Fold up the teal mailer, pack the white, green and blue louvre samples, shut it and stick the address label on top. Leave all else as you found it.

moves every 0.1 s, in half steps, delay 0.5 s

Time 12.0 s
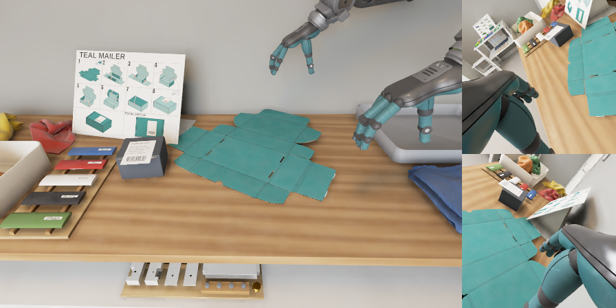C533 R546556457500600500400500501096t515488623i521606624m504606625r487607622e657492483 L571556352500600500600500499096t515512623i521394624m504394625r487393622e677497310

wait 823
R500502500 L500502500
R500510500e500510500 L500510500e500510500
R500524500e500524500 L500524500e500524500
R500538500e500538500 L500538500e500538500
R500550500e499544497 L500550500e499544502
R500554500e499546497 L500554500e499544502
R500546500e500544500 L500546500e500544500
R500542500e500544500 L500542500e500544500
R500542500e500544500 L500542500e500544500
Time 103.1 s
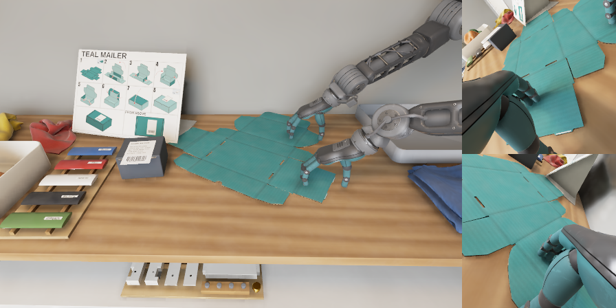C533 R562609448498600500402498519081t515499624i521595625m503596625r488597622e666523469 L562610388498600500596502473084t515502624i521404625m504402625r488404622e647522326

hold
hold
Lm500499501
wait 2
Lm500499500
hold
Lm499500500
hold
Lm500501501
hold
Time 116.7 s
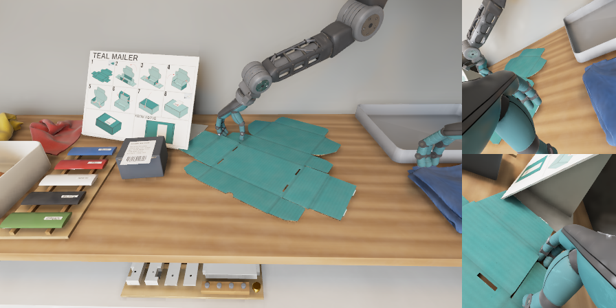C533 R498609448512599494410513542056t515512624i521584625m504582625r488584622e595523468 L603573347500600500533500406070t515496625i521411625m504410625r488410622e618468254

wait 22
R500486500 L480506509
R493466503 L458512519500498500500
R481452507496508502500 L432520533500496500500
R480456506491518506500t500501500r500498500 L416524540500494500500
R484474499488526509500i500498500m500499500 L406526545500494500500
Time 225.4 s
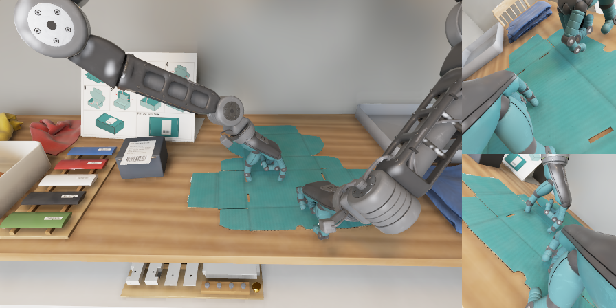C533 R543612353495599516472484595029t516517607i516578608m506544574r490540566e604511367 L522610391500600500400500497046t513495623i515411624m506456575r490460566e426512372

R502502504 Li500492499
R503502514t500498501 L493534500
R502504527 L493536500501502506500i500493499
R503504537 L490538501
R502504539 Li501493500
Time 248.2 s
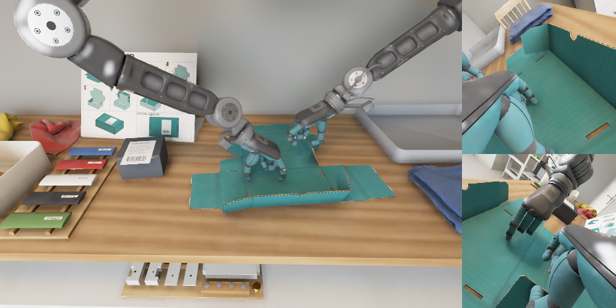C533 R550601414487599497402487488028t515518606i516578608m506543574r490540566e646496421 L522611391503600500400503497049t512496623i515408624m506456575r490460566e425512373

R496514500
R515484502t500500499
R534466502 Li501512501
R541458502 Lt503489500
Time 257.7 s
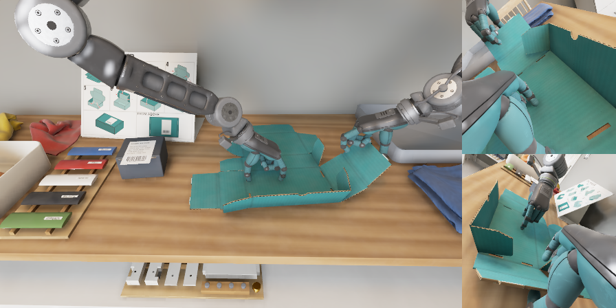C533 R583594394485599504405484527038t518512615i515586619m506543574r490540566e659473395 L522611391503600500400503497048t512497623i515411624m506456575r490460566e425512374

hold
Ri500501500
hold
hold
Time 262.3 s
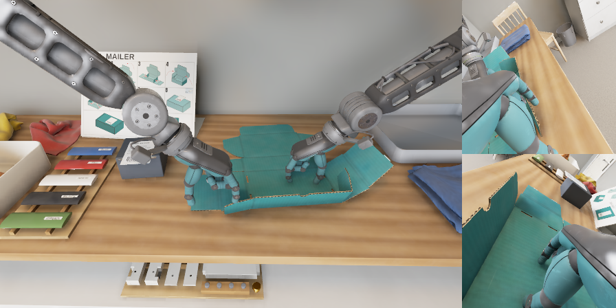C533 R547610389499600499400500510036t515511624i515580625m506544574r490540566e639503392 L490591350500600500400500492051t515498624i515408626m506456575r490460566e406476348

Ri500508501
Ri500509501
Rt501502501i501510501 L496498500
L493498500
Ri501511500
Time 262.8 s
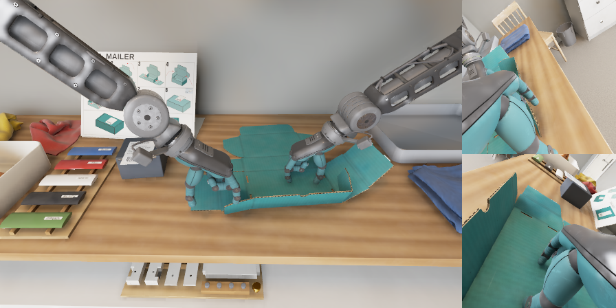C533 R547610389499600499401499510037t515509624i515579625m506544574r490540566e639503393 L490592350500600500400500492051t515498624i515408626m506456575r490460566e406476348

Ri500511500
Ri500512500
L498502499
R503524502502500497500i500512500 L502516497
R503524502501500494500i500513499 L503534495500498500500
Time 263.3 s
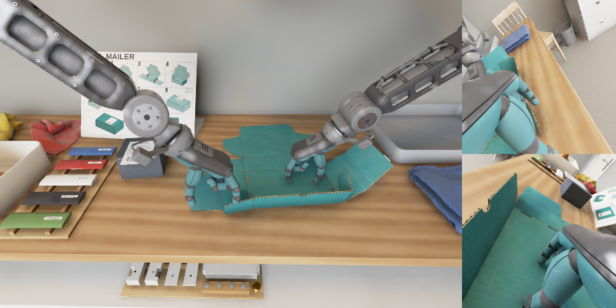C533 R547610389500600499401500510036t515511625i515580626m506544574r490540566e639503393 L490592350500600500400500492051t515498624i515408626m506456575r490460566e406476348

L500546500
Rt501499500i500513500 L495548511
Ri500513500 L486532534
L477512552
Rt500498500i500514500 L477502563
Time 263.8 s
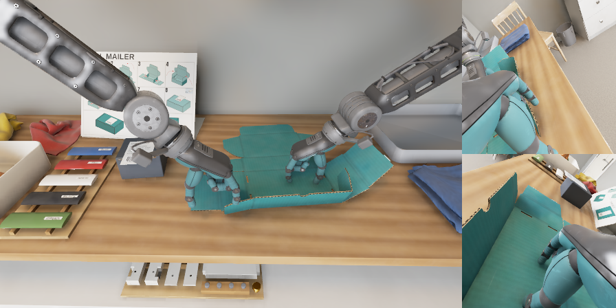C533 R547610389500600499401500510035t515512625i515580625m506544574r490540566e639503393 L491594349500600500400500492051t515498624i515408626m506456575r490460566e408478347

L486500569
R502524501t500498500 L500500568
Rt500497500i500515500 L511498566i499500500
L528498557
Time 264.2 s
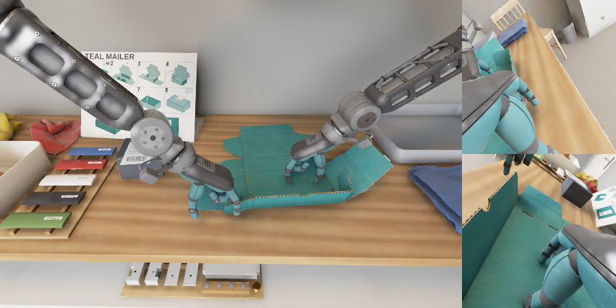C533 R548610389501600499400501510035t515512625i515582625m506544574r490540566e639503393 L490602354500600500400500491051t515498624i515408626m506456575r490460566e407484353

Rt501497500i500516500 L542500550i499500499
L554500531i499499499
Rt501497500i500517499 L560500514
Ri500518499 L562498491
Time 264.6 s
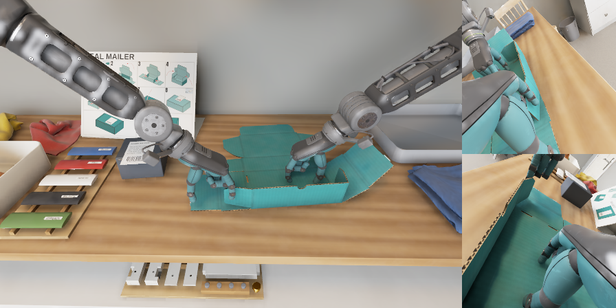C533 R547610389500600499400500510035t515512625i515581625m506544574r490540566e639503393 L489602367500600500400500492051t515498624i516409626m506456575r490460566e403489364

L559500478i499498500
Ri500519499 L548500464
Rt501496500 L539498460i500498500
L527498460
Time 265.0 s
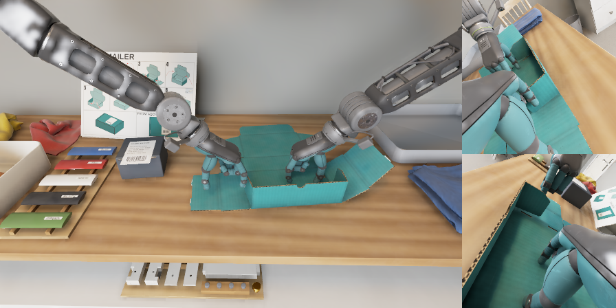C533 R547610389500600499400500510035t515511624i515580626m506544574r490540566e639503392 L499602376500600500400500492050t515498624i515410625m506456575r490460566e407496367

Ri501519498 L516500467
Rt500496500 L493500496i501499500
Ri500519498 L473500525
Ri500517498 L457500542i501500500
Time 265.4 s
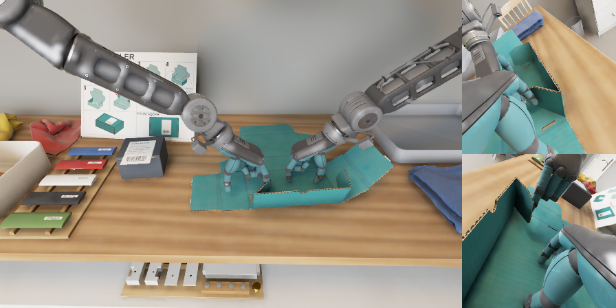C533 R547610389499600499400500510036t515512624i515581626m506544574r490540566e639503392 L511602371501600500400501491051t515498624i514409625m506456575r490460566e416499360

Rt501508500i500490501r500500499 L457500539
Rt501523498i501471500m500500497r500500497 L457500527i501501500
Rt503536494i503456496 L453502518i500501500
Rt504542491i504451493m500500497r500500497 L455500505
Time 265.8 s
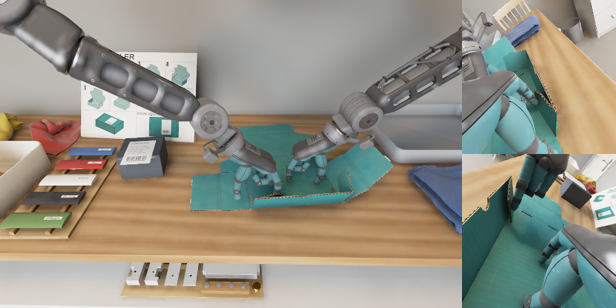C533 R547610389500600499401500510042t515510624i515591625m506544574r490540566e638503393 L513602367501600500400501491051t515498624i514407625m506456575r490460566e416499358

Rt502525494m500500497r500500497 L457500497
Rt498473505i499512502m500500503r500500503 L464500489
Rt498468507i497532507m500500502 L469502490
Rt497466507i496538506 L478502493
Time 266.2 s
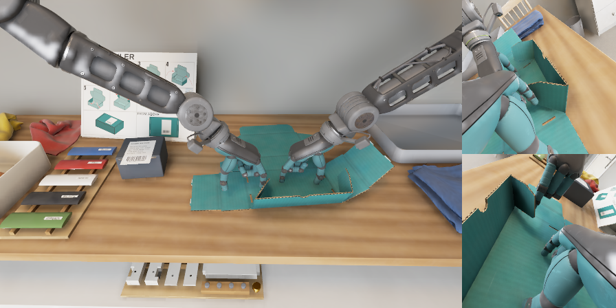C533 R546610389501600499401501510042t515511624i514594624m506544573r490540565e638503393 L504602374500600500400500492051t515498624i515408625m506456575r490460566e409497365

Rt498469503i497537502m500500502r500500501
Rt498473501i497537500
Rt498477499i497536498
Rt499491499i498536497
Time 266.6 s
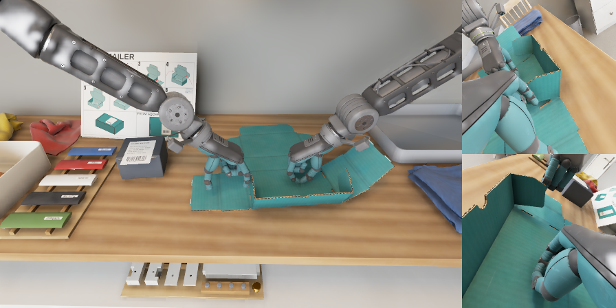C533 R546611389501600499401501510000t517538619i518558620m506543572r490540564e638503393 L495602374501600500400501491051t515498624i515408625m506456575r490460566e404492366

Rt500507500i498535497
Rt501512501 L492500502
Rt501510501 L490500501
Rt501512501i501490502
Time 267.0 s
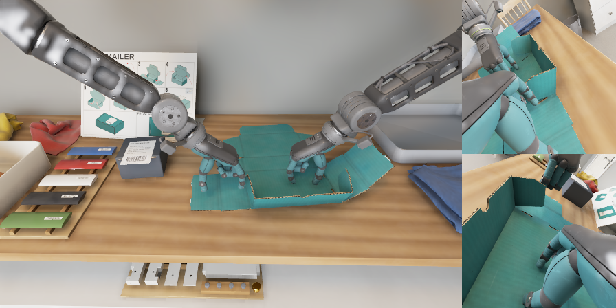C533 R548610388501600499400501510040t515504624i516573624m506543574r490540566e639503393 L494602373501600500400501492051t515498624i515408625m506456575r490460566e404492366

Rt501515501i501478504 L497500501
Rt501518500i502473503
Rt501521500i502470503
Rt501522499i503470501 L497500508t500497498i500503498
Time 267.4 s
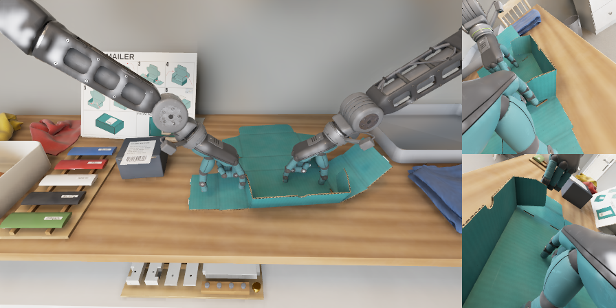C533 R548611389502600499401502510060t514500624i514607622m506544575r490540566e638503393 L494602373501600500400500492051t515498624i515408625m506456575r490460566e404492366

Rt501520499i503471500 L496502521500502496500t500494500i500507500m500500499r500500499
Rt501518499i503473499 L494504532500504493500t500500499i500503498
Rt501515499i502477499 L491504537501506491500t500497495i500502495
Ri502481499 L493502538501506491500t500493500i500506500
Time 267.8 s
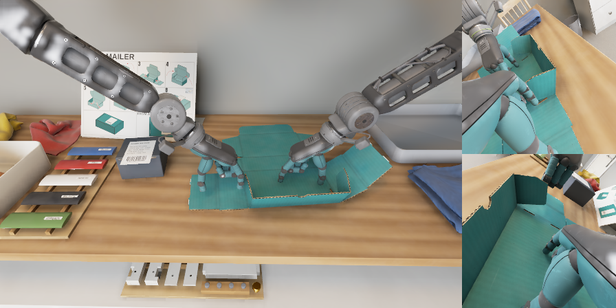C533 R546611389502600499401502510055t515501624i514600623m506544575r490540566e638503393 L493602373500600500400500492051t515498624i515408625m506456575r490460566e404492366

Rt500510500 L493504538501504491500t500501500i500499498r500500501
Rt500506500i501487500 L495504539501504491500t500498496i500503492
Rt500505500i501489500 L495504539499506490500t500500492i500500492
Rt500503500i501492500 L495506546500508493500t500492485i500502492
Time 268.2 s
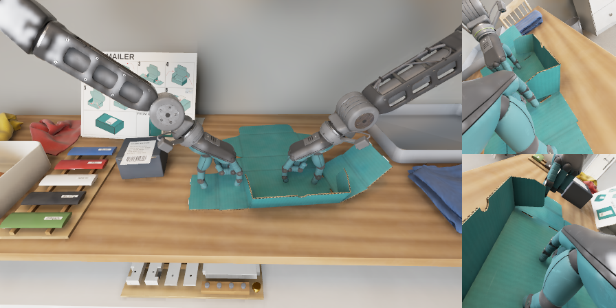C533 R546610389500600499401500510034t515513624i515581624m506544575r490540566e638503393 L492603378504600500400504493045t515495624i515414624m506456574r490460566e401493374

Rt500502500i501495500 L496510556500510493500t500497492i501504493
Rt500501500i501496500 L501514562500512493500t501496493i501505494
Rt500499501i501498501 L503518575500514496500t500497500i500504500r500500499
Rt500498501i501500501 L507522572499516497500t500489498i500509499m500500498r500500497
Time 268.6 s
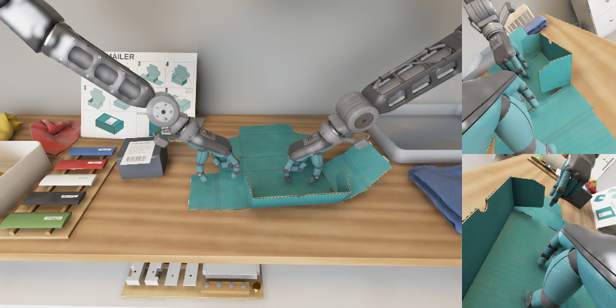C533 R546610389500600499401500510026t515518624i515575625m506544575r490540566e638503393 L491603386510599501401510497039t516491620i515418617m506456574r490460566e398494387

Rt500497501i501501501 L506530555498512499500t500496499i500503499m499500500r500500499
Rt499495501i500503501 L505536534499508502500t501492497i502508495m500500498r500500498
Rt499493500i500504500 L504536512t500504499i499495499m500500502r500500502
Rt499492500i500506500 L504530505t500505499i499495500
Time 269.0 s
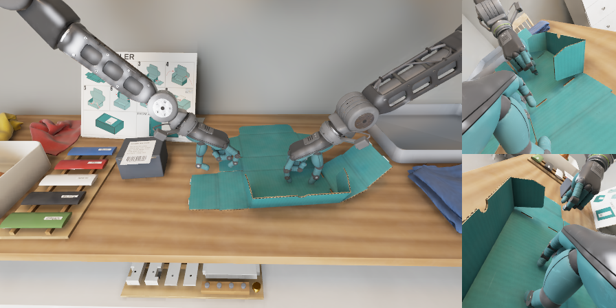C533 R546610389500600499401500510027t515517624i516575625m506544575r490540566e638503392 L491605398515599500401515505031t516486609i516422609m506456574r490460566e400496408

Rt499490500i500507500 L500516500
Rt499489500i500508501 Lt499503500
Rt498487500i499509501 Lt500502500
Rt498486500i499511501 L498504499t500503501
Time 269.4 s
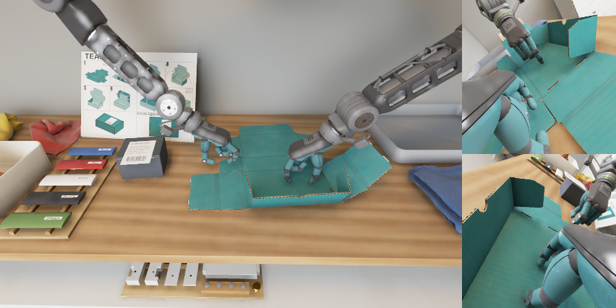C533 R546610389500600499401500510026t516518625i516575625m506544575r490540566e638503393 L492612408515599498402516513020t516478607i517429607m506456572r490460564e406499423

Rt499489500i499512501
Rt499491500i499512501
Ri500513501 L497506501t501503500
R508526503t500498501i500513501 L502506501
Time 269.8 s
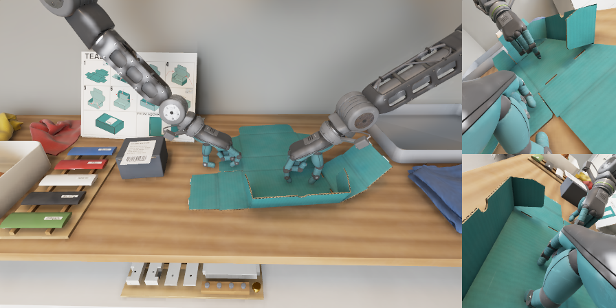C533 R546610389500600499401500510028t516516624i516576625m506544575r490540566e638503393 L493614408515599498402515513027t516482606i516423608m506456575r490460566e407499423

R507528504t500500501i500514501 L509504501
Rt500501500i500515500 L512504500t501502500
Rt501503500i500516500 L514504500
Rt501504500i500517500 L514504500
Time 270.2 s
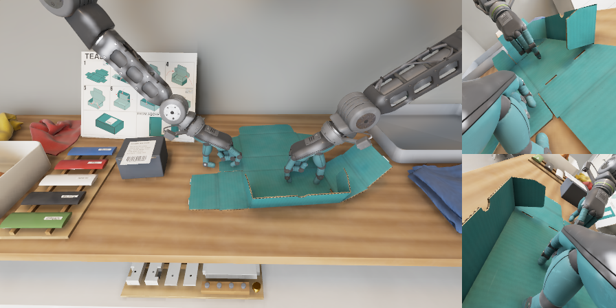C533 R547610389499600499401499510041t514505624i515579625m506544575r490540566e639503392 L493614408515599498402515513028t515483607i516423608m506456575r490460566e407499423

Rt501505500i500517499 L514502500
Rt501505500i500518499 L509496501
R505530503t501506500i500518499 L504490500t500499499
Rt501506500 L503484499t499498499
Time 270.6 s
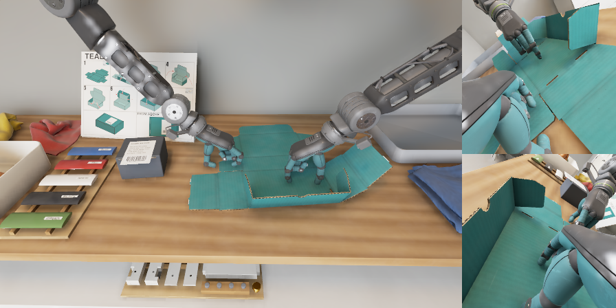C533 R547610389499600499401499510041t514505625i515578625m506544575r490540566e639503392 L495614408514599498402515513030t516485607i516423608m506456575r490460566e408500422

Rt501507500i500517499 L503480499
Ri500518499 L507478500t498497499
Rt502508500 L509474501
L513470501t498496498
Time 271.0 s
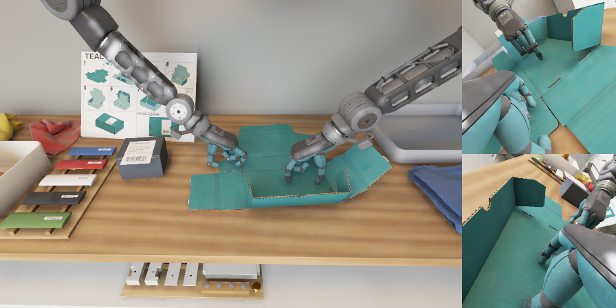C533 R547610389500600499400500510040t514507624i515581625m506544575r490540566e639503393 L497614408514599498402515513031t517486607i516423608m506456575r490460566e408501422

Rt502508501 L518468502
Rt502509501 L524464503t498495498
L534464502t498495498
Rt502510500 L545466504t498496498
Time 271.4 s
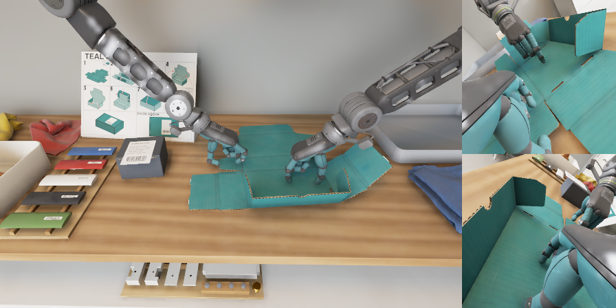C533 R547610389500600499400500510040t514508624i515582625m506544575r490540566e639503393 L497610408515599498402515513031t517486608i516423608m506456575r490460566e406499422

Ri500517500 L552470504
Ri501517500 L560480506499498497500
Rt503510500i501516500 L557492507500494500500
L549504509501482503500t500501500
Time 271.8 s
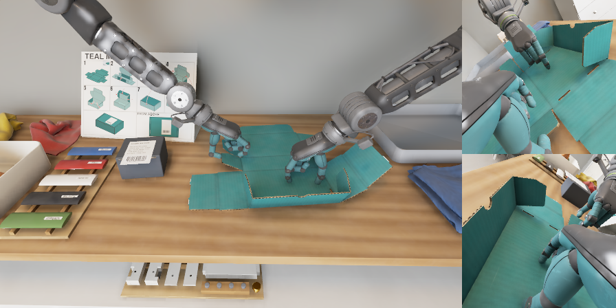C533 R548610389500600499400500510040t514508625i515582625m506544575r490540566e639503393 L500604409515599498402515513029t516484607i516423608m506456575r490460566e405497421

Rt502509499 L540516511500470504500t501502500
Ri500514499 L537528509500472504500
L536536511502482504500t501503501
Rt502506500 L532540508
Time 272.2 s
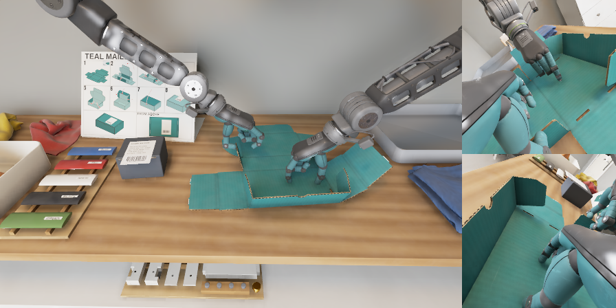C533 R548610389500600499400500510038t515511625i515584626m506544575r490540566e639503393 L512598409515599498402516511025t515480605i516423608m506456575r490460566e409502419

Ri500514499 L524542503502496501500
Rt501504500 L515540502t500502500
L509532501500500500500t500501500
Rt501503500i500514499 L492502502
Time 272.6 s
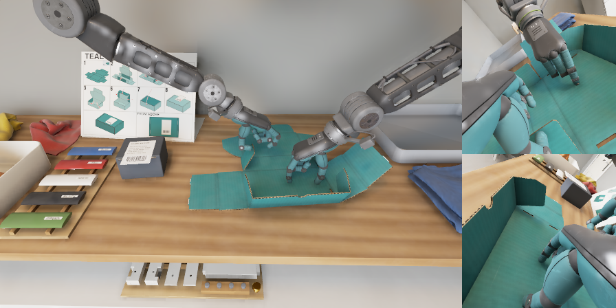C533 R548610389499600499400499510035t515513624i515584626m506544575r490540566e639502393 L522603411513599500401513494027t516481606i516423608m506456575r490460566e416511406

Ri500513499 L472474499
L460462496
Rt501502501 L454460498
L450468497
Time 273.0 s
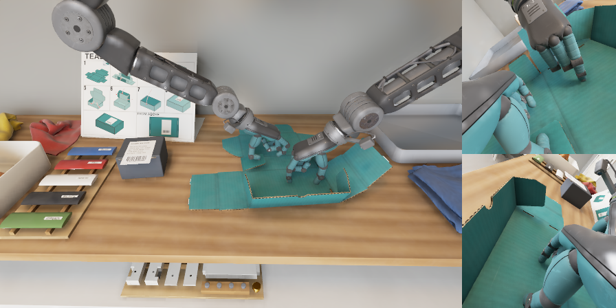C533 R548610389499600499400499510035t515513624i515584626m506544575r490540566e639503392 L528611412512599501401512492029t516484607i516423608m506456575r490460566e424516405

L448480496
Rt501502500 L448494496t500499500
R500530504t501501500 L453502497
L454506498
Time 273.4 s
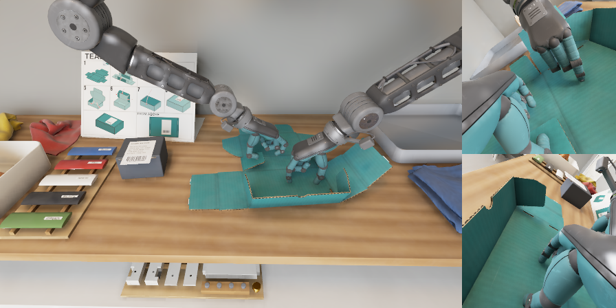C533 R548610389499600499400499510036t515513624i515583626m506544575r490540566e639503393 L524606412513599501401513492029t516484607i516423608m506456575r490460566e416511404

L459506498
Rt501501500i501515499 L474504500
L487502499
Rt501501500
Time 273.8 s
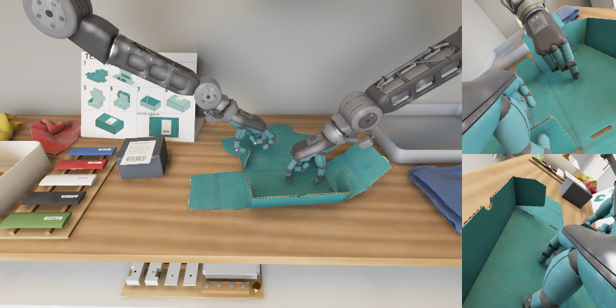C533 R548610389500600499400500510036t515512625i515582626m506544575r490540566e639503393 L514602411513599501401513492029t516484607i516423608m506456575r490460566e409506404

hold
L496500500
Rt500500501i500516499
L497500501
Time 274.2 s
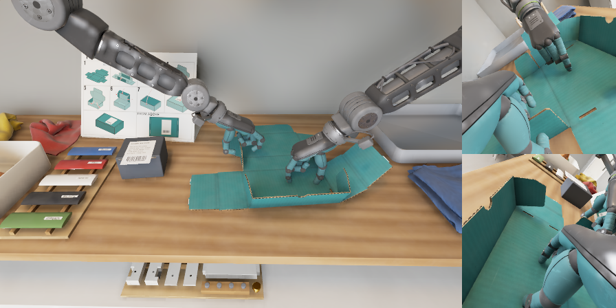C533 R547610389500600499400500510036t515512624i515582625m506544575r490540566e639503393 L508603411513599501401513492028t516483607i516423608m506456575r490460566e406504404

L498500499
Rt500499500
hold
hold
L493498500
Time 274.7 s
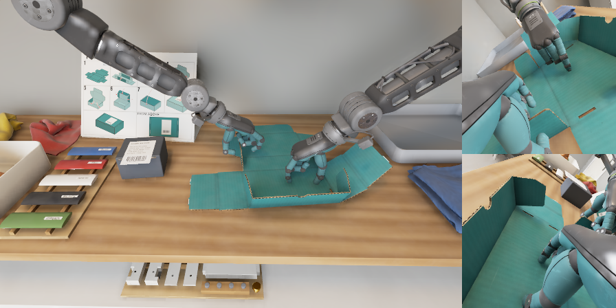C533 R547610389500600499400500510036t516512625i515582625m506544575r490540566e639503393 L508603411513599501401513492028t516483607i516423608m506456575r490460566e407504404

Ri499517499 L485482498
L475464491501500498500
Rt500498500 L461448483500502496500
Ri499517499 L447444472500502496500
L433462456499506497500
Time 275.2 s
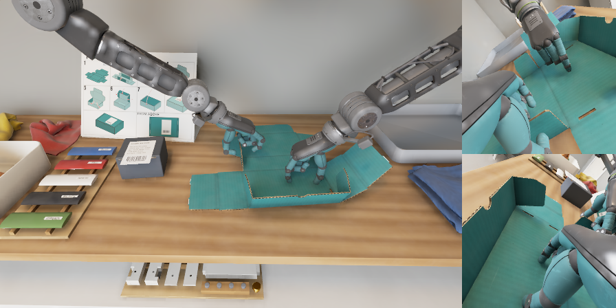C533 R547610389500600499400500510036t516511624i515582625m506544575r490540566e639503393 L509603411513599501401513492028t516483607i516423608m506456575r490460566e407504403

Rt500498500 L425488439499510497500
Ri500518499 L422512435501514498500
L424530434500514500500
Ri500519499 L432544434499514502500
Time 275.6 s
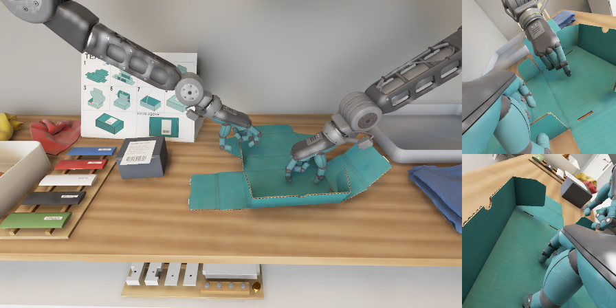C533 R547610389500600499400500510036t515512624i515582625m506544575r490540566e639503393 L504595408515599501401515493028t516483607i516423608m506456575r490460566e398495401

Rt501498501 L440556437499514502500
L449558445500514500500
Rt501497501 L456554454500512500500
Ri500519498 L470546469499508502500
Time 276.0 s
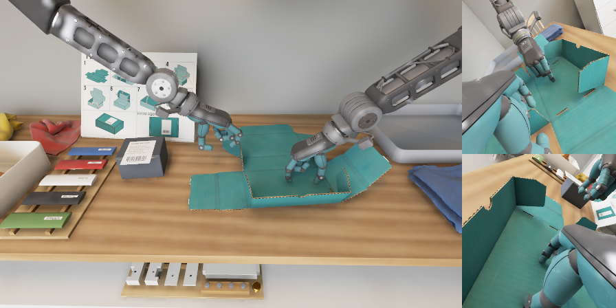C533 R547610389500600499400500510036t515511624i515582625m506544575r490540566e639503393 L489594396516599500401516501028t516483607i516423608m506456575r490460566e392487398

L483540485
Ri500520498 L492534497
Rt501496500 L496528500
L497516501
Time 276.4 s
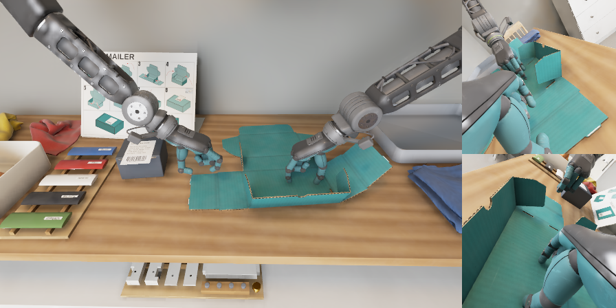C533 R548610389500600499400500510036t515512624i515582625m506544575r490540566e639503393 L478605383516599499402516510028t516483607i516423608m506456575r490460566e394490398

hold
Rt501496500 Lt500501500
hold
hold
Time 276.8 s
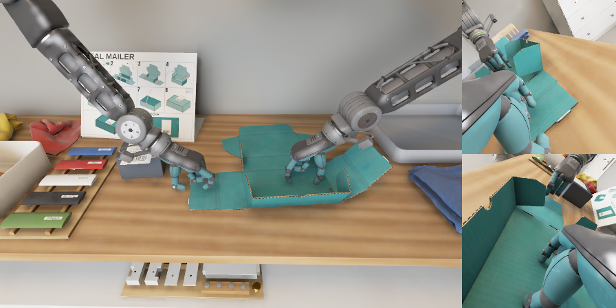C533 R547610389500600499400500510036t515512625i515583625m506544575r490540566e639503393 L475613380516599498402516513028t516483607i516423608m506456575r490460566e398494398

Rt501495500 L501502503t501502500
R501528503 L506502501
L511504502
L515504502
L514504504
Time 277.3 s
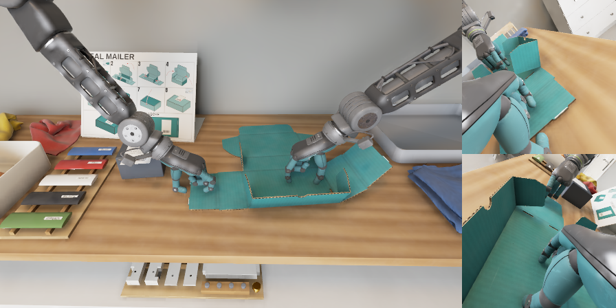C533 R547610389500600499400500510037t515511624i515583625m506544575r490540566e639503393 L476614380515599498402515512028t515483606i516423608m506456575r490460566e398495398

Rt501496501 L514502504
L508498503
Rt501497501i500520499 L508492503t499499500
Ri500497501 L508486503
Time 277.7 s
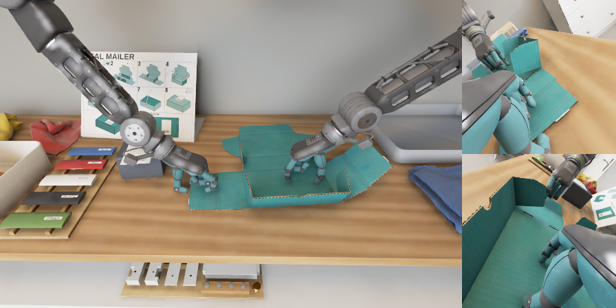C533 R547610389500600499400500510038t515510624i515582625m506544575r490540566e639503393 L478614380515599498402515512029t516484607i516423608m506456575r490460566e398495398

Rt502502501i500485502 L508482503
Rt502503500i500480501 L509480501t498498499
Rt503505501i501478501 L511478502
Rt503508500i502477500 L515474502t498497499
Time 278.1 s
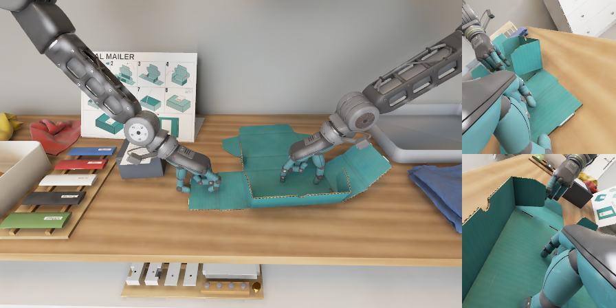C533 R546610389502600499401502510052t515506624i515601624m506544575r490540566e638504393 L479614381515599498402515512030t517485607i516423608m506456575r490460566e399496398

Rt503510501i502476500 L517468503
Rt502511500i502477499 L521458504t498497499
Rt502513500i502477499 L528448504t498497498
Rt502515500i502479499 L537440504t498497498
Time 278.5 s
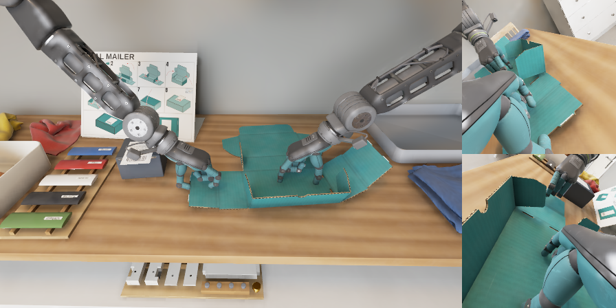C533 R545610389501600499400501510052t515503624i514596624m506544575r490540566e638504393 L479610381515599498402515512030t517485607i516423608m506456575r490460566e397494398

Rt502516500i502481500 L546436505
Rt502517500 L553438505
Rt503518500 L558442505t498499499
Rt503518500i502483500 L564450507t498500500
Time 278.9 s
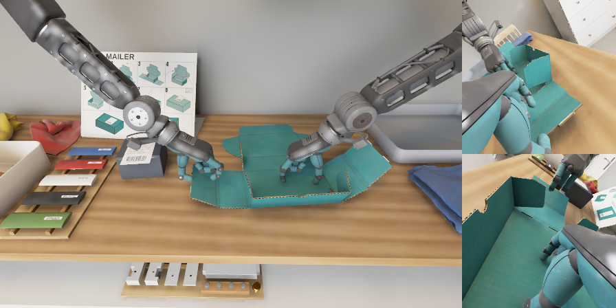C533 R545610389501600499401501510046t515503624i515585624m506544575r490540566e638504393 L482602381515599498402515512029t517484607i516423608m506456575r490460566e394489397

Rt504518499 L570456508
Rt504518499 L575466509t499501500
L575476509501496498500
L572492509501486498500t500501500
